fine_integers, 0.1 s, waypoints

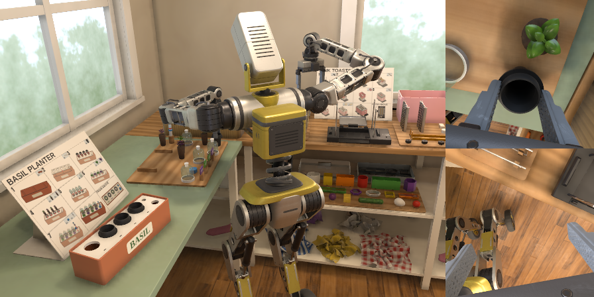R 281 -350 1116, 0 0 -100, 0 -100 0, 110. L 473 56 891, 0 0 -100, 84 -55 0, 45. Base. Camera -1264 641 1583, 87 -31 -39, -35 -93 -6
28102,-34969,111636,-31400,4,-11,11000,47274,5558,89129,-27573,-14958,20,4538,0,0,0

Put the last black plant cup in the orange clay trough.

28017,-34934,111698,-31400,5,-10,11000,47266,5560,90630,-27591,-14969,-34,3818,0,4,-1
